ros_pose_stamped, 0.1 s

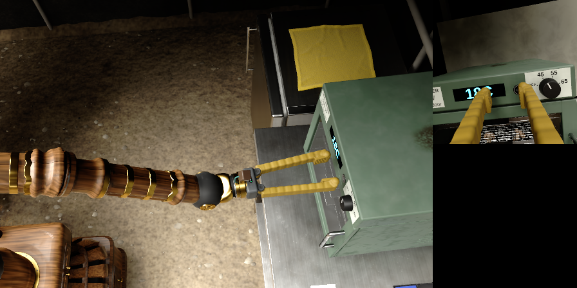R 1085 104 1267, 100 10 0, 10 -100 0, 55. Camera 806 -328 2289, 0 46 -89, 100 -7 -4
pose: {position: {x: 1.0847, y: 0.1039, z: 1.2666}, orientation: {x: -0.707, y: -0.035, z: -0.705, w: 0.034}}
gripper: {position: 0.0545}

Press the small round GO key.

pose: {position: {x: 1.0977, y: 0.1092, z: 1.2662}, orientation: {x: -0.707, y: -0.037, z: -0.706, w: 0.036}}
